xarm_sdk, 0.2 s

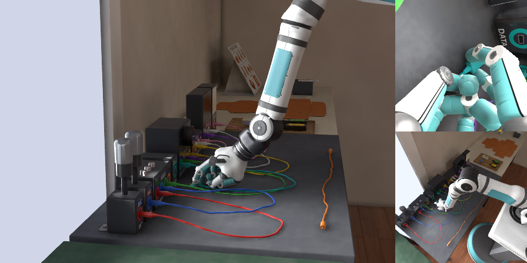R 695 121 1, 67 -14 -73, 3 -98 21, 28, tips 0 19 118, 24 -9 148, 14 21 148, 18 -13 97, 23 8 75. Base. Camera 407 1730 519, 18 -96 -21, -98 -19 0
arm.set_servo_cartesian([695.0, 120.7, 0.8, 163.7, -40.4, 12.2])
arm.set_gripper_position(152)
arm.move_thumb(0.0, 19.3, 117.5)
arm.move_index(23.6, -8.6, 148.2)
arm.move_middle(13.7, 21.0, 148.1)
arm.move_ring(17.5, -13.3, 97.2)
arm.move_little(22.9, 7.5, 75.4)
base.move(0.0, 0.0, 0.0)

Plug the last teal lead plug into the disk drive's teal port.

arm.set_servo_cartesian([692.8, 120.5, -2.7, 163.9, -39.9, 12.1])
arm.set_gripper_position(63)
arm.move_thumb(0.0, 28.4, 100.0)
arm.move_index(5.5, -1.1, 139.2)
arm.move_middle(4.2, 4.0, 139.1)
arm.move_ring(12.1, -16.8, 93.6)
arm.move_little(20.3, 6.7, 93.5)
base.move(0.1, 0.0, 0.0)
